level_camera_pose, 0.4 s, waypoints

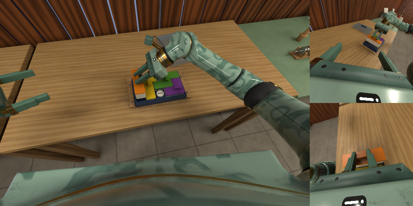R -70 394 328, -78 60 -16, -20 0 98, 29. L -352 298 222, 69 28 66, 69 0 -72, 110. Base. Camera 509, 0 88 47, 100 0 0
R482598332422560484480500598029 L412575305569528566569500428110 B500500500

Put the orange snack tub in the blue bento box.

R482602332422560484480500598021 L412574305
